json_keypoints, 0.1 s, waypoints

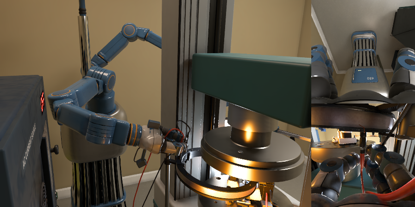R 148 -794 16, 95 -18 -26, 20 98 6, 6, tips 0 -16 116, 18 13 119, -10 10 120. L 516 -7 20, 0 0 -100, 0 -100 0, 115, tips 0 72 116, 15 -71 117, -15 -71 117. Camera -138 -1361 292, 34 91 -25, 93 -35 0
{"right": {"points": [34.2, -772.6, 47.3, 145.5, -806.7, 15.6, 150.7, -781.6, 17.2], "thumb": [0.0, -16.4, 115.9], "index": [17.8, 13.4, 119.5], "middle": [-10.2, 10.4, 120.1]}, "left": {"points": [515.6, -7.1, 139.9, 515.8, -74.3, 19.8, 515.7, 60.3, 19.9], "thumb": [0.0, 72.0, 115.6], "index": [15.2, -70.6, 117.3], "middle": [-15.2, -70.6, 117.3]}}

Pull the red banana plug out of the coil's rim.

{"right": {"points": [37.8, -771.5, 48.8, 149.6, -803.4, 17.7, 153.8, -783.9, 19.0], "thumb": [0.0, -11.5, 113.2], "index": [14.8, 5.1, 117.0], "middle": [-15.1, 5.5, 117.6]}, "left": {"points": [516.3, -6.7, 140.5, 516.4, -74.0, 20.5, 516.3, 60.6, 20.5]}}
